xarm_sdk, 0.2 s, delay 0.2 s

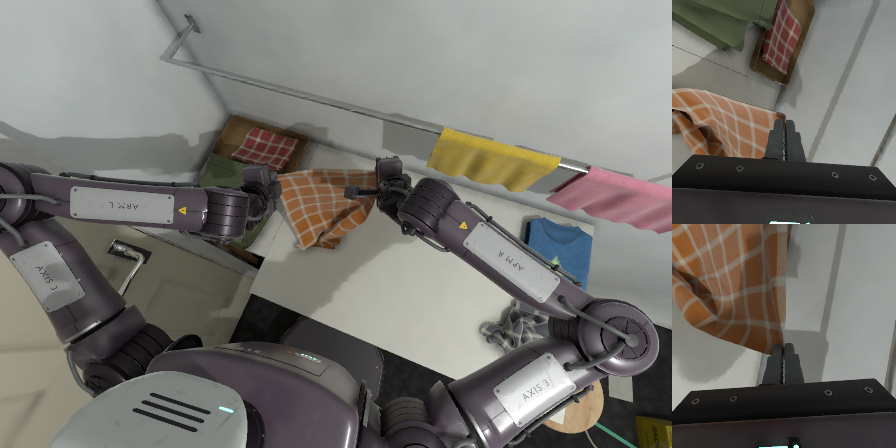R 572 -94 325, 65 29 -70, 69 17 71, 3. L 509 166 326, 70 13 -70, 68 17 71, 2. Base. Camera 215 -129 988, 29 16 -94, 23 -97 -9
right.set_servo_cartesian([572.1, -94.1, 324.9, 134.9, -5.2, 108.9])
right.set_gripper_position(21)
left.set_servo_cartesian([509.1, 165.8, 325.9, 134.7, 2.0, 102.3])
left.set_gripper_position(16)
base.move(0.0, 0.0, 0.0)

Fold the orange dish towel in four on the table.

right.set_servo_cartesian([574.0, -93.6, 327.8, 134.4, -5.2, 108.6])
right.set_gripper_position(38)
left.set_servo_cartesian([510.9, 166.3, 328.1, 134.1, 1.6, 102.2])
left.set_gripper_position(35)
base.move(0.0, 0.1, 0.0)
